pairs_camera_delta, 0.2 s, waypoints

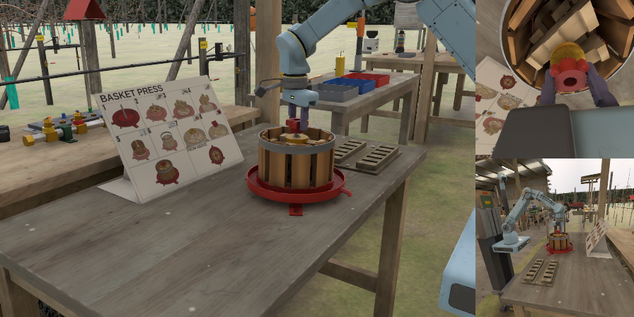R 145 -96 1108, 2 95 32, 44 29 -85, 40. Base. Camera 1256, -1 -95 -32

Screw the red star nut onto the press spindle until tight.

position x=+9 y=+0 z=+0 rotation rx=+0.7 ry=+25.7 rz=+8.4 grip=-10 | base forward=+0 left=+0 turn_left=+0.0
